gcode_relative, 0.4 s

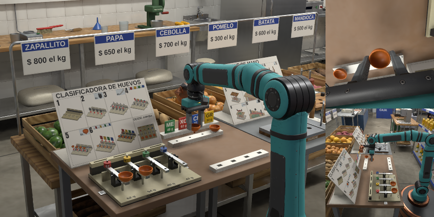R 657 -11 104, 1 0 -100, -14 99 -1, 47. Camera -842 872 767, 85 -42 -32, -44 -90 0

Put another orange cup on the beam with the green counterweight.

G91 G1 X-62.9 Y69.1 Z5.9 A0.0 B0.0 C0.0 S43.6
